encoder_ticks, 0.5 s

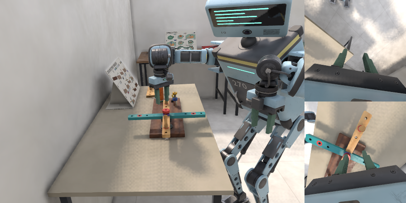R joints 127 20 -81 80 -87 101 -39, 570 -91 207, 0 1 -100, 99 17 1, 42. L joints 126 69 -75 122 102 -105 54, 414 332 211, 0 0 -100, 0 100 0, 48. Torso joints 346. Base. Camera 1037 789 617, -39 -84 -38, -89 45 -7
3492,2278,1130,2956,1062,3201,1600,42,3482,2837,1189,3435,3203,850,2664,48,346,0,0,2048

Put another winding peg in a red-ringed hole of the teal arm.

3536,2543,1105,3174,1134,3209,1581,42,3482,2836,1189,3434,3203,849,2663,48,346,0,0,2048
